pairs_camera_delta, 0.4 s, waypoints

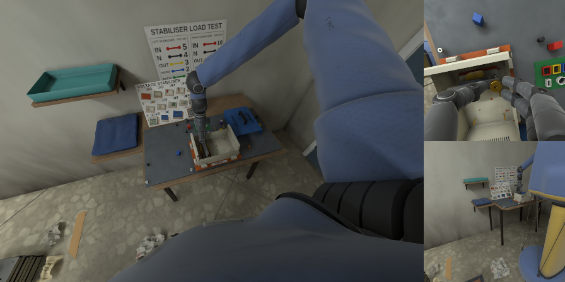R -58 -25 861, 1 60 80, -4 -80 60, 29, tips 0 -26 176, 15 25 178, -15 25 178. Base. Head -17 53. Camera 1570, 0 -60 -80

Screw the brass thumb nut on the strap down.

position x=+1 y=-1 z=+0 rotation rx=-0.1 ry=+0.1 rz=+0.2 grip=-9 thumb thumb_x=+0 thumb_y=+5 thumb_z=+0 index index_x=+0 index_y=-5 index_z=+0 middle middle_x=+0 middle_y=-5 middle_z=+0
